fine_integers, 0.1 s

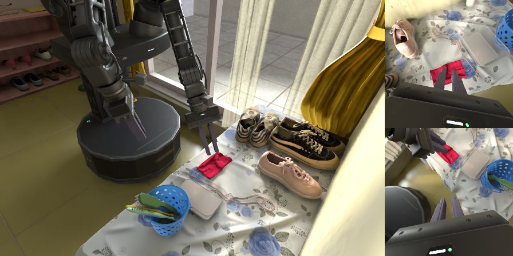R 495 -271 161, 18 23 -96, 80 -60 0, 18. L 646 -100 65, 53 -16 -83, -55 -81 -20, 18. Camera 938 -564 595, -50 60 -63, 76 65 2
49456,-27074,16093,-26660,-13382,-4033,1794,64587,-9962,6532,-28295,9529,-9039,1792

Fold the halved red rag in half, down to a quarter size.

46487,-30192,16496,-27212,-12744,-3650,1794,64941,-11009,6730,-29166,7209,-8814,1792
